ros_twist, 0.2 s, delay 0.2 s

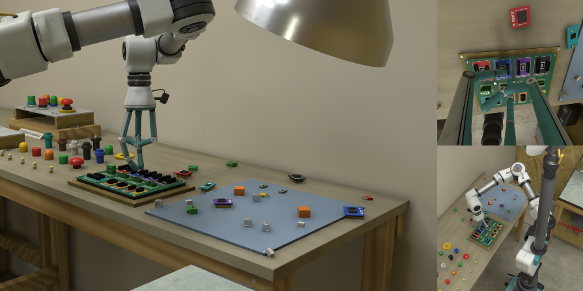R 483 -134 40, -5 -9 -99, -54 -83 10, 40, tips 0 -17 199, -38 -22 123, -15 9 199. Base. Camera -448 -1244 418, 72 66 -22, 67 -74 2

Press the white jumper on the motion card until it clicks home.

twist: {linear: {x: 0.001, y: 0.002, z: -0.013}, angular: {x: 0.00, y: 0.00, z: 0.00}}
gripper: {position: 0.042}
thumb: {thumb_x: 0.000, thumb_y: -0.016, thumb_z: 0.011}
index: {index_x: 0.000, index_y: 0.000, index_z: 0.000}
middle: {middle_x: 0.000, middle_y: 0.000, middle_z: 0.000}
cmd_vel: {linear: {x: 0.000, y: 0.000}, angular: {z: 0.00}}
